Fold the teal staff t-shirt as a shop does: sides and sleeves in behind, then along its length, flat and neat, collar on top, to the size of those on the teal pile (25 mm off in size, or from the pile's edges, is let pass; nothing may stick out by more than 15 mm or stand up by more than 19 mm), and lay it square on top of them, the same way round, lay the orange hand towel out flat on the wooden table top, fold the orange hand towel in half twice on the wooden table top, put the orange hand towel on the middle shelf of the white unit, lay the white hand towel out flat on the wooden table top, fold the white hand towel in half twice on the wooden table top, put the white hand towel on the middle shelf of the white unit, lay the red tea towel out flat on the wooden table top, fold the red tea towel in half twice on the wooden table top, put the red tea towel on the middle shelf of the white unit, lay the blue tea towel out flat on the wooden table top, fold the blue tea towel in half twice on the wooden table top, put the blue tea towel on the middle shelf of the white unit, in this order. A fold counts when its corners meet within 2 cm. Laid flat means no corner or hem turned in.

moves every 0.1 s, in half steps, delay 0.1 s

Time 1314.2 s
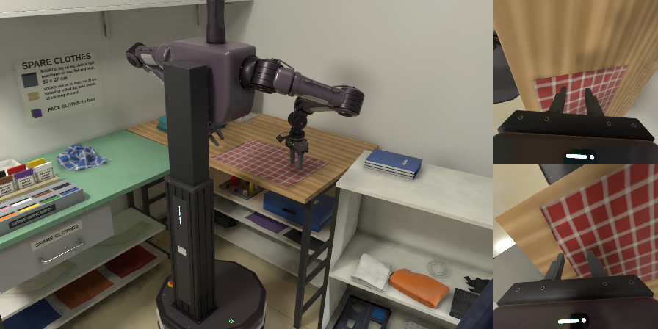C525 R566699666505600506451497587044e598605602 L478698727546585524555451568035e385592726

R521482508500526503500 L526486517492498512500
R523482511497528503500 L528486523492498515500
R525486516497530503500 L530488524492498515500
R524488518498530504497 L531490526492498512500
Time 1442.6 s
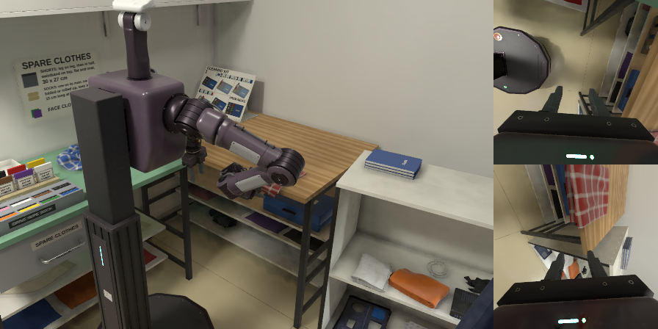C525 R528702610563557553543418537044e535636523 L456707649507599515556483581050e400609681

R482506524512504489500e447584504
R485510522512506487500e423596480
R484516527512508481500e405600486
R482520534514508480500e401592503
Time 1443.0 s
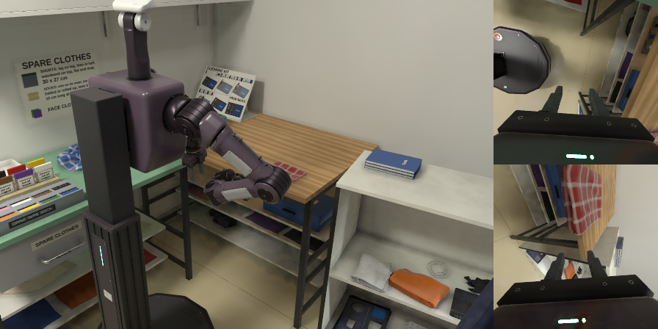C525 R525705616570545555535411528044e519655521 L456707649507599515556483581050e399609681

R479520540515508478500e404578518
R478520544515508478500e409564530
R477520547515508478500e410554537
R479520548515506478500e411546541
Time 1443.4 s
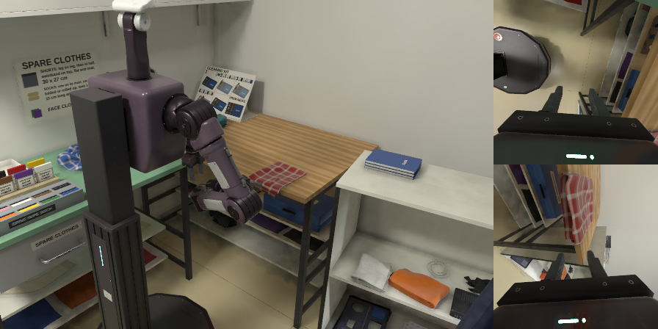C525 R521709624578530554524405518044e499670527 L456707649507599515556483581050e400609681

R480522550515506478500e411538550
R482520543514506482500e418526552
R484516533511504488500e434516543
R490510522506502492500e454508530
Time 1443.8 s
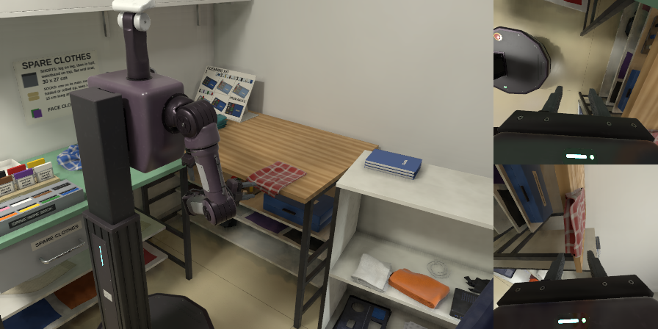C525 R517714635584511552509401506044e481676537 L456707649507599515556483581050e400609681

R494504508e478504514
hold
R500498497
hold
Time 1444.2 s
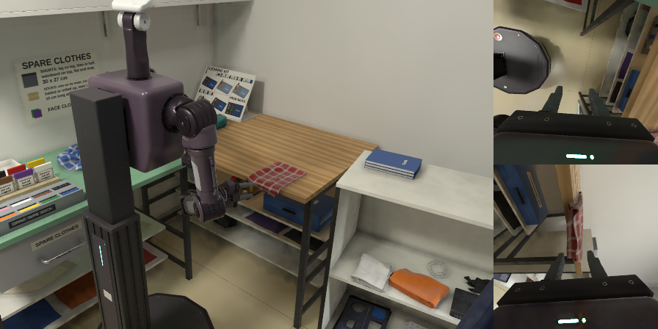C525 R517715636585509552507400505044e478677538 L456707649507599515556483581050e400609681

R499496496499500501500 L499496499500500500504
R496490490497498505500 L500492497499502501500
R494482481494496511500e508498458 L504488496496502501513
R493474474488492516500e505494439 L506482495494502502500
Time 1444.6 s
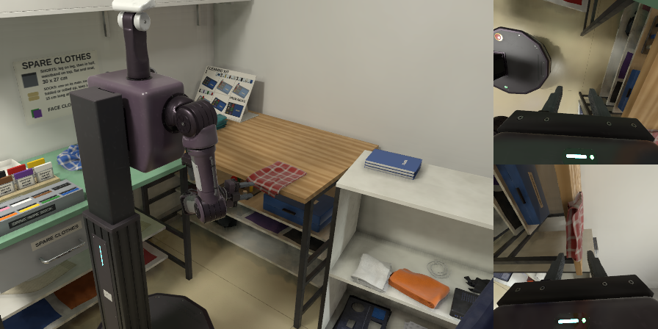C525 R516714635584513553510401507044e480676533 L456706649507599514557484581050e399608681

R491470468486492518500e504490432 L505480493493504504522
R491466468488492519500e502486436 L506478492491504505500e506480500
R491466468486490520500e502486442 L507478493491504505509e507478499
R492466470485490519500 L507478493493504504500e506482500
